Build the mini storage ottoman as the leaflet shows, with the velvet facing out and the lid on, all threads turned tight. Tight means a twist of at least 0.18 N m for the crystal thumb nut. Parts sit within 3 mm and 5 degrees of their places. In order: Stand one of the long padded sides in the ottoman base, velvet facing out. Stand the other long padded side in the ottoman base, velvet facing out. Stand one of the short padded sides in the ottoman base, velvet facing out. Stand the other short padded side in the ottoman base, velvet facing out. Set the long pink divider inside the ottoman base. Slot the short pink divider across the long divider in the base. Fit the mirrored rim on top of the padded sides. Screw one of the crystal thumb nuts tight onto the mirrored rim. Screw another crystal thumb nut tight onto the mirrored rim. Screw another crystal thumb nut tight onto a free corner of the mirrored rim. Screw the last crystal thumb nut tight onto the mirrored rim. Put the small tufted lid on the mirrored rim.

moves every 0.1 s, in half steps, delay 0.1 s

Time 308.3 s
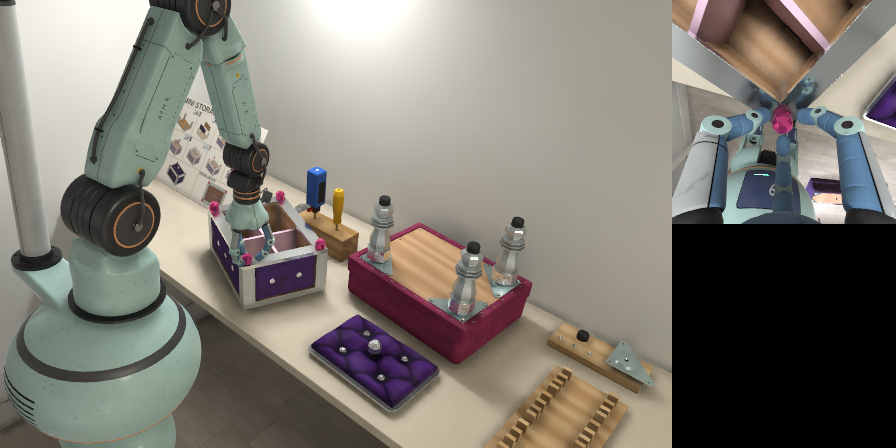C530 R463687526499600499573500432035t500474646i522513646m478512646e445544500

R500500500502392502500
R500500500502392502500
R500500500500392500500
R500500500500392500500i501500500
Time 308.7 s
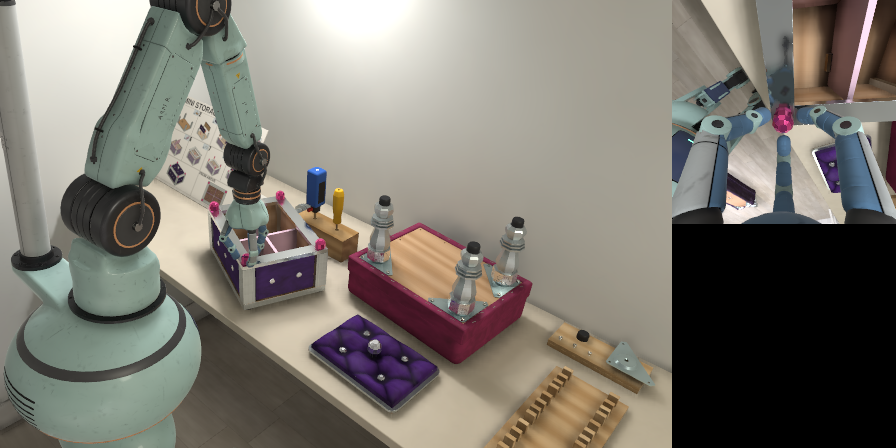C530 R463687526499600499600501507035t500474646i521513647m478513647e445544500

R500500500502392502500
R500500500502392502500
R500500500500394502500
R500500500500392502500
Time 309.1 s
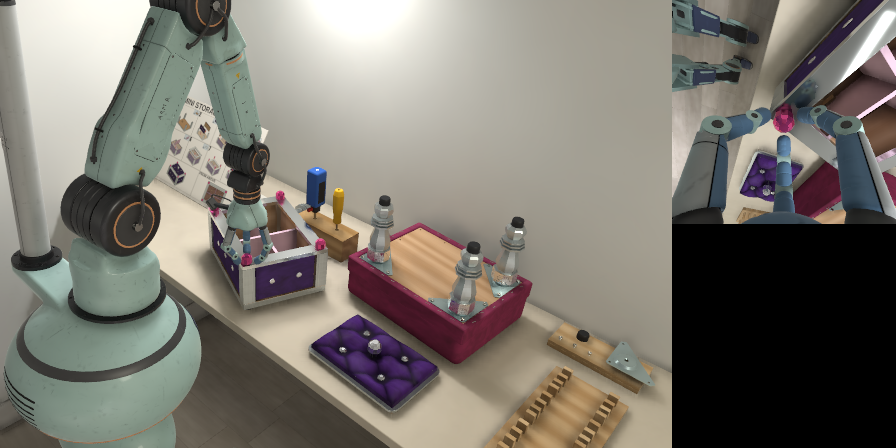C530 R463687526499600499563502577035t500474646i522513647m478513647e445544500

R500500500502392500500
R500500500502392500500
R500500500500392502500
R500500500500394502500
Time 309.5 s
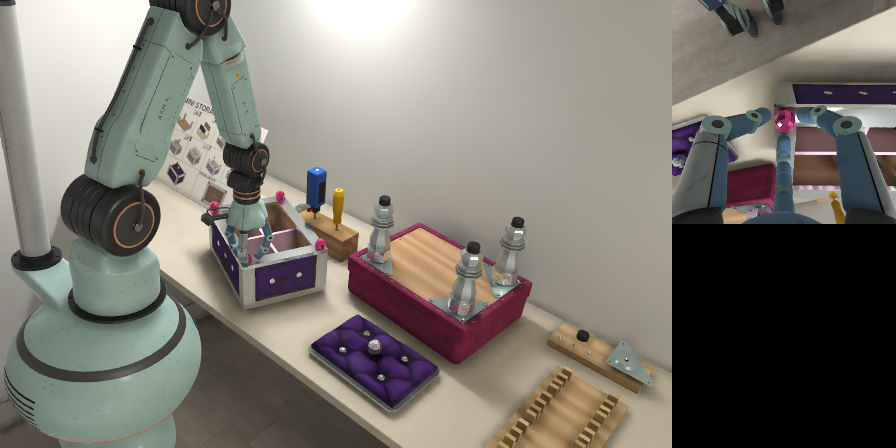C530 R463687526499600499486501599035t500474646i522513647m478513647e445544500

R500500500500392500500
R500500500502392500500
R500500500502400502500
R500500500500438500500
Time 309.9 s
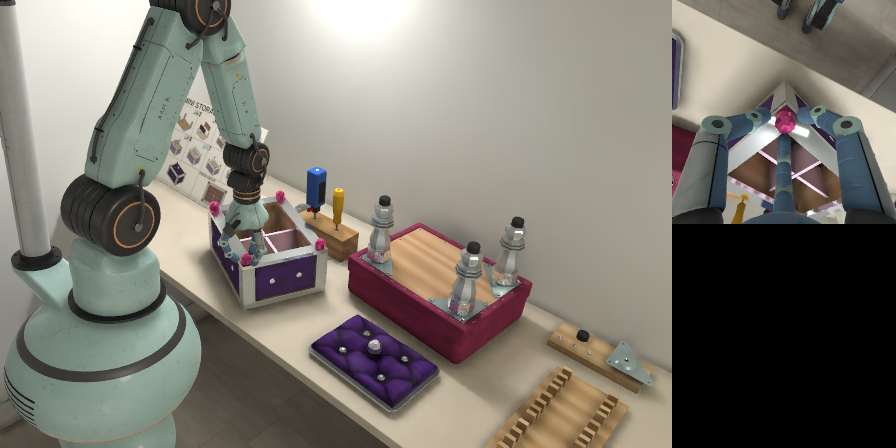C530 R463687526499600499420500560035t500474646i522513647m478513647e445544500

R500500500500478500500
R500500500500496500500
hold
hold
